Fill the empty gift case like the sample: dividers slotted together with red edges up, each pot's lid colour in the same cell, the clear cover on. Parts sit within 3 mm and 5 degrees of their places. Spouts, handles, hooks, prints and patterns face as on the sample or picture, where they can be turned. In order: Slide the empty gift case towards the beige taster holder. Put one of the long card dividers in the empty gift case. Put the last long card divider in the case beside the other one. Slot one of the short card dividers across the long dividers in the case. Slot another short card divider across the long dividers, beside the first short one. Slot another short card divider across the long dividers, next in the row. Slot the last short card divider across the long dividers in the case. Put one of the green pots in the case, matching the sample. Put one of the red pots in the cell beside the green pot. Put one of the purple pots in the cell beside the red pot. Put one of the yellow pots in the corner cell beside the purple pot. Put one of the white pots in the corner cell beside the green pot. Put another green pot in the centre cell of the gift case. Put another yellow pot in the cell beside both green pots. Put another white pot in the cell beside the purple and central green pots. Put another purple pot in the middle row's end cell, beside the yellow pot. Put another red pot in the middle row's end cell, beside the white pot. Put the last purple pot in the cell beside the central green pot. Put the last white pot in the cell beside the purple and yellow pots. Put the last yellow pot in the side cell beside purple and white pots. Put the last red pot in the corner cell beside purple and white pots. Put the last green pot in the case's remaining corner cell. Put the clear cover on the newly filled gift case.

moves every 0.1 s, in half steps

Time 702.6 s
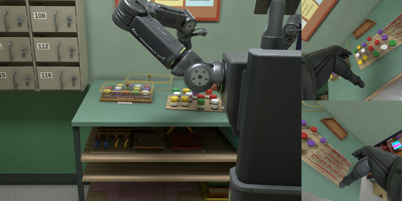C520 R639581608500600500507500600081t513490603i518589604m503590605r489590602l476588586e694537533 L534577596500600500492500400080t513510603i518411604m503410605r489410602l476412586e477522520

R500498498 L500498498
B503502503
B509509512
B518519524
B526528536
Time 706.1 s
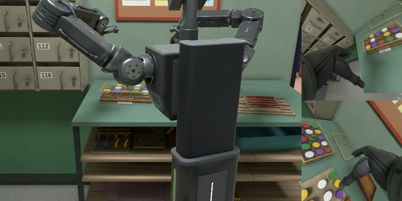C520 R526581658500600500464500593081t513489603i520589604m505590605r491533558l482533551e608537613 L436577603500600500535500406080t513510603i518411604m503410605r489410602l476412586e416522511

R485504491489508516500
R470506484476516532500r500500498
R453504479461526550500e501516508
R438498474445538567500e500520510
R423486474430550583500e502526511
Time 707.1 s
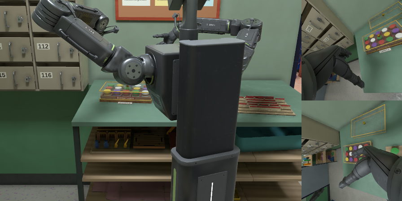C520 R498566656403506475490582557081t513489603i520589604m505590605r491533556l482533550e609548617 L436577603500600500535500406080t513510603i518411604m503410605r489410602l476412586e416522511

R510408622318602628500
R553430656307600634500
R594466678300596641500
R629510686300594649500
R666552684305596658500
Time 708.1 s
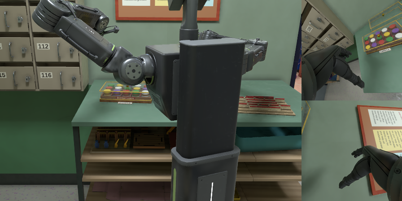C520 R563584720522562575435452559081t513489603i520589604m505590605r491533556l482533550e617569616 L436577603500600500535500406080t513510603i518411604m503410605r489410602l476412586e416522511

R659648466400602592500
R622632443411590575500
R591608433422578561500
R563584432437562547500
R543560441451548536500
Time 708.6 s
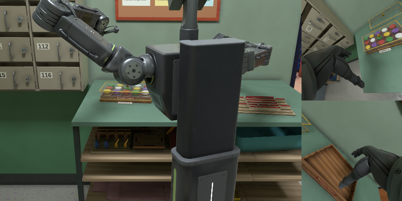C520 R586611707507599513503487599081t513489603i520589604m505590605r491533556l482533550e621574613 L436577603500600500535500406080t513510603i518411604m503410605r489410602l476412586e416522511

R526538456465532522500
R513518474479518513500
hold
hold
hold
hold
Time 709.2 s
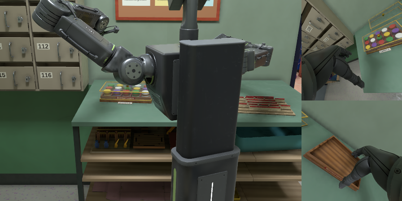C520 R588614703500600500515500599081t513489603i520589604m505590605r491533556l482533550e622574613 L436577603500600500535500406080t513510603i518411604m503410605r489410602l476412586e416522511

hold
hold
R499496496
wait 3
R500508498t500503501i500495501m500497500
R500522498t500508501i500489501m500492500
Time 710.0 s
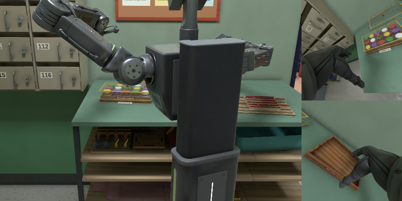C520 R588615702500600500515500599081t513491604i520586605m505588605r491533556l482533550e622574613 L436577603500600500535500406080t513510603i518411604m503410605r489410602l476412586e416522511

R500544498t500512501i500486501m500488500
R501562496498500500500t500512500i500488500m500488500
R501570496t500511500i500489500m500488500
R501568496t500512500i500489500m500488500
R500548498t500514500i500489500m500488500
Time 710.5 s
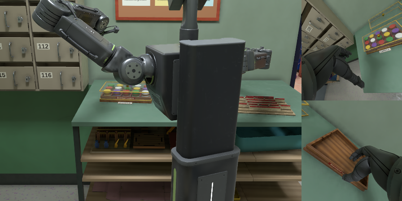C520 R588628702500600499515501599047t513509605i520567606m505569605r491533556l482533550e621578613 L436577603500600500535500406080t513510603i518411604m503410605r489410602l476412586e416522511

R500528498t500513500i500490500m500488500
R500512498i500495500m500495500
Rt500503500i500497500m500495500
Rt500499500m500499500
Rt500506499i500495499m500495499r500501499
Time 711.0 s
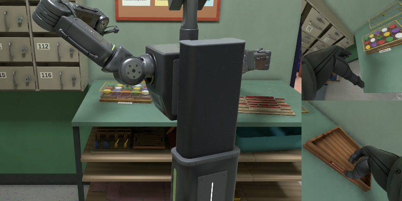C520 R588631702500600499515501599029t513518605i520559606m505560605r491533556l482533550e621580613 L436577603500600500535500406080t513510603i518411604m503410605r489410602l476412586e416522511

Rt500501500i500499500m500498500r500501500
R498500498t500507499i500497499m500496499r500501499
R499508494502500498500t500499500i500502500m500501500r501500500
R499520492r501500500
R500534490502502498500r500500501
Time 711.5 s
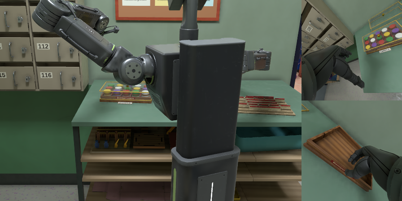C520 R588633702501600500515500599025t513521604i520558605m505559605r492534555l482533550e621580612 L436577603500600500535500406080t513510603i518411604m503410605r489410602l476412586e416522511

R500542490r499500500
R497534481
R495522471
R493508460
R492502456
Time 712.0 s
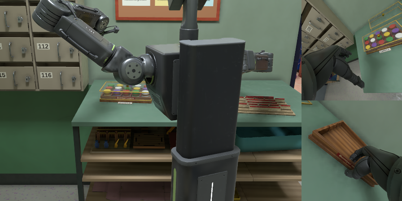C520 R587639697501600501516499599028t513520604i520561605m505561605r491534556l482533550e623582610 L436577603500600500535500406080t513510603i518411604m503410605r489410602l476412586e416522511

R492500452m500498500
R492500454i500497500
R495498462i500496500m500496500
R497498473i500496500m500496500
R498498487m500496499
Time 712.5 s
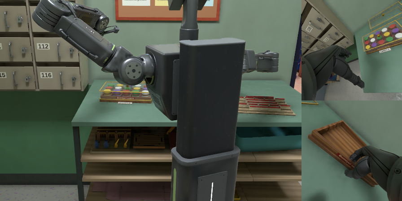C520 R586639689501600501516499599027t513520604i520560606m506560606r491534556l482533550e628581606 L436577603500600500535500406080t513510603i518411604m503410605r489410602l476412586e416522511

R498498498i500496499
R500490502
R499480504m499497499
R500480502m500499500
Ri500501500m500501500
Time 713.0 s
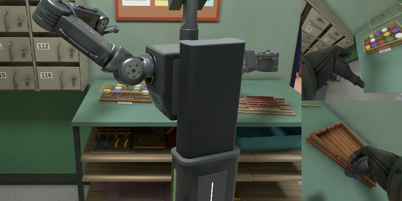C520 R586637690501600500516499599024t513520604i520556605m505557605r491534556l482533550e628581606 L436577603500600500535500406080t513510603i518411604m503410605r489410602l476412586e416522511

hold
Ri500502500m500502500
hold
R500496498
R500486498
R503470496
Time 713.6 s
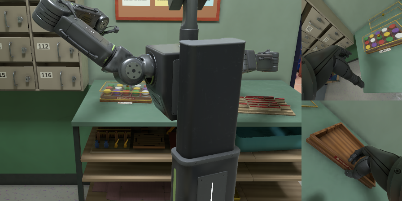C520 R586636690501600500516500599026t513520604i520558605m505559605r491534556l482533550e628581606 L436577603500600500535500406080t513510603i518411604m503410605r489410602l476412586e416522511

R509452485
R518440471t500502500i500499500m500498500
R534448447t500504500i500496500m500496500
R550462428500498500500
R566480402t500504500m500496500
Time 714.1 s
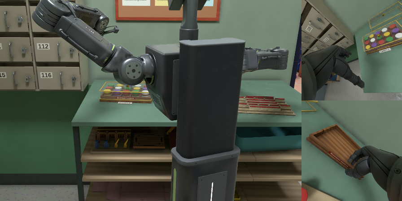C520 R593626681501600501515499599019t513524604i520555605m505555605r491534556l482533550e635576600 L436577603500600500535500406080t513510603i518411604m503410605r489410602l476412586e416522511

R578490384500498502500t500501500i499500500m500499500
R586496373498498502500t501512497i499495499m500495498r500500498l500500499
R589498370t499500500i500499500m500500501r501500500l500500501e559444364
R589500368498498500500t501511497i500495499m500495498r500500499l500500499e544446360
R587500367498498502500t499496502i501501501m500501501r500500501l500500501
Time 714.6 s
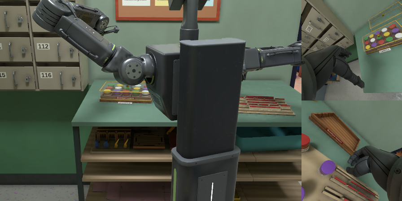C520 R612625655501600501514499599007t513531603i520551604m505551604r492534555l482533549e649565573 L436577603500600500535500406080t513510603i518411604m503410605r489410602l476412586e416522511

R587500367498498502500t500504499i500498500m500497499r499500500l500500499
R587500367498498502500t499494502i500501501m500502501r500500501l500500501
R584504373e489446358
R578510384498498500500m500502501
R564522404
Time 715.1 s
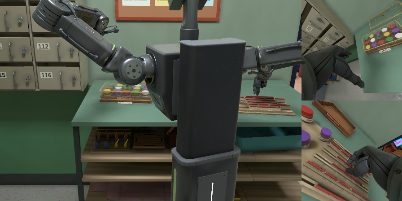C520 R630626628500600501512499599013t512527605i520552605m505552605r492534556l482533550e650553542 L436577603500600500535500406080t513510603i518411604m503410605r489410602l476412586e416521511

R550534426498498500500
R529534454
R514526478
hold
hold
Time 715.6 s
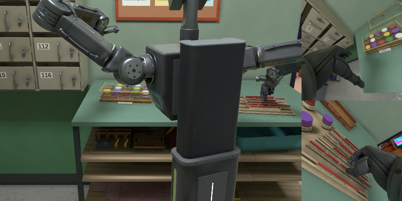C520 R635632621500600500512500599013t512526605i520552605m505553605r492534556l482533550e648551534 L436577603500600500535500406080t513510603i518411604m503410605r489410602l476412586e416521511

R500500498
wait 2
R500508498
R500518498
R500528500
R500534500
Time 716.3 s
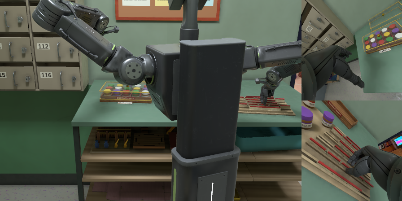C520 R635635621500600500512500599013t512526605i520552605m505553605r492534556l482533550e649553535 L436577603500600500535500406080t513510603i518411604m503410605r489410602l476412586e416521511

R500528500
R500520498
hold
hold
hold
Rt500504500i500497500m500497500
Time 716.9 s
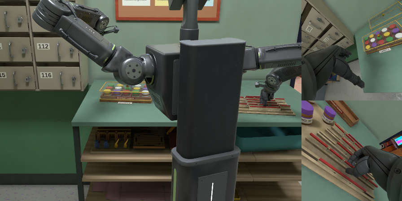C520 R635639621500600500512500599013t512526605i520552605m505552605r492534556l482533550e649556536 L436577603500600500535500406080t513510603i518411604m503410605r489410602l476412586e416521511

Rt500506500i500495500m500495500
Ri500495500
Rt500506500i500494500m500495500
Rt500505500i500494500m500500499
Rt500503500m500499500
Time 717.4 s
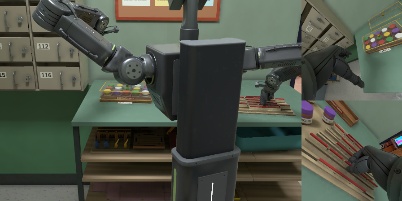C520 R635639621500600500512500599002t512532605i520546606m505549606r492534556l482533550e649556536 L436577603500600500535500406080t513510603i518411604m503410605r489410602l476412586e416521511

Rt501505497i499498498m500496498r500500499l500500499
Rt501510496i498496497m500495498r500500498l501500498
Rt502513494i498494496m499494497r500500497
Rt501511496l501500498
Ri499492497r500500498l501500498
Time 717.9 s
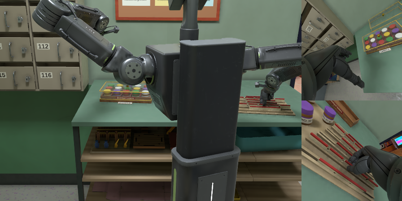C520 R635639621500600500512500599000t512534604i520547605m505546605r492534553l483533548e649556536 L436577603500600500535500406080t513510603i518411604m503410605r489410602l476412586e416521511

Rm500496498r500500498
Rr500500498l500500498
hold
Ri498494498r500500498l500500498
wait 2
R500502500r500501498l500501499
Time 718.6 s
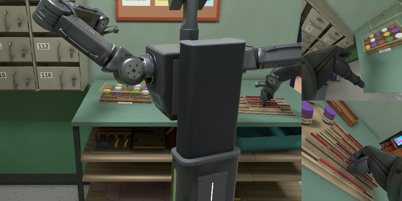C520 R635639621500600500512500599000t512534604i520546605m505546604r492533550l482533545e649556536 L436577603500600500535500406080t513510603i518411604m503410605r489410602l476412586e416521511

hold
hold
R500488498
R500470498r500501499l500501499e494480491
R498446500e490464488
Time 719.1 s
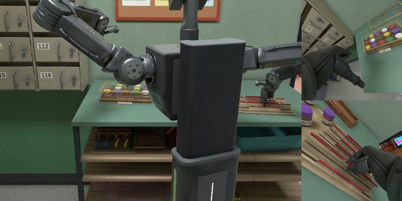C520 R636636621500600500512500599000t512534604i520546605m505546604r492535548l482534544e649554535 L436577603500600500535500406080t513510603i518411604m503410605r489410602l476412586e416522511

R495430503e486452489
R488430520e491460504
R480442543r499501499e501484527
R466460573e516514558
R456476598502500500500
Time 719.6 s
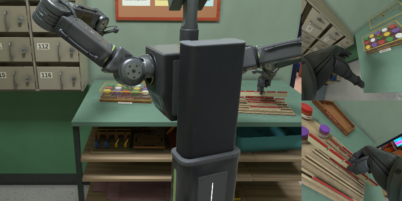C520 R631623629500600500512500599000t512534604i520546605m505546604r491536547l482535543e648549539 L436576603500600500535500406080t513510603i518411604m503410605r489410602l476412586e417522511

R446488620504502501500
R439494635
R433496644506502501500
R433498648
R431498648506502499500
